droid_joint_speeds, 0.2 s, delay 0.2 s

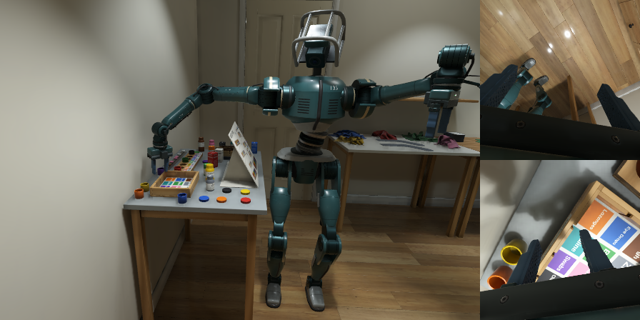R joints 79 104 -117 68 -80 57 -86, 153 -741 857, -7 -10 -99, -75 66 -1, 53. L joints 110 41 -95 75 102 -102 -100, 533 269 1161, 0 1 -100, 71 -71 0, 110. Torso joints 444. Base. Camera 1358 -257 1299, -95 -7 -29, -8 100 2

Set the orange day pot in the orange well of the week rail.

[-0.04, -0.33, 0.04, -0.25, -0.04, -0.08, -0.54, 0.52, 0.00, 0.00, 0.00, 0.00, 0.00, 0.00, 0.00, 0.00, 0.000, 0.000, 0.000, 0.00]
